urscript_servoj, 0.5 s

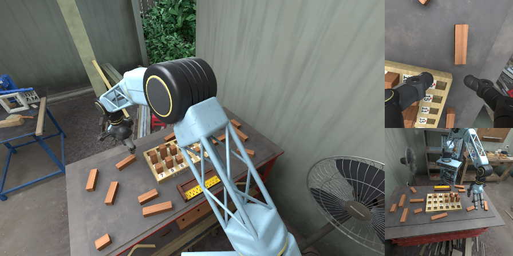R joints -37 40 10 82 -12 56 9, 641 525 173, 8 -1 -100, 74 67 5, 50, tips 0 -38 175, 30 124 157, 0 35 178, -30 122 159. Torso joints 493. Base. Camera 24 202 823, 76 -1 -65, -2 -100 0
servoj([-0.6488, 0.7061, 0.1681, 1.4304, -0.2090, 0.9698, 0.1499])
rq_move(172)
set_thumb([0.000, -0.038, 0.175])
set_index([0.030, 0.124, 0.157])
set_middle([0.000, 0.035, 0.178])
set_ring([-0.030, 0.122, 0.159])
set_torso([0.493])
set_base([0.000, 0.000, 0.0000])

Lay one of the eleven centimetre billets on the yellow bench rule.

servoj([-0.8258, 0.9057, 0.1563, 1.2736, -0.5412, 1.0755, 0.4050])
rq_move(171)
set_thumb([0.000, -0.038, 0.176])
set_ring([-0.030, 0.125, 0.157])
set_base([0.000, 0.000, -0.0001])
